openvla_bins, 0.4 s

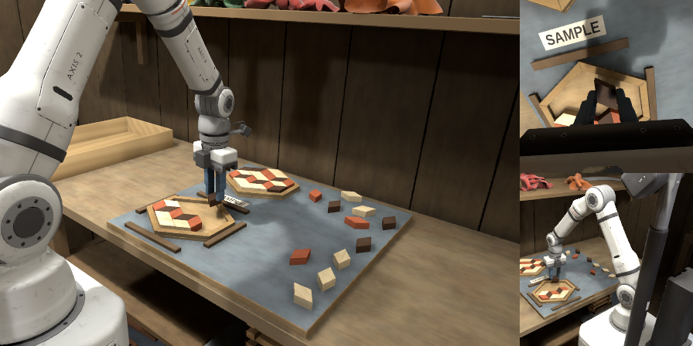R -109 48 973, -4 93 38, 69 30 -66, 29. Base. Camera 495, 4 -93 -37

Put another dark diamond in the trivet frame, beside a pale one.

100 122 141 125 184 150 1 128 128 128
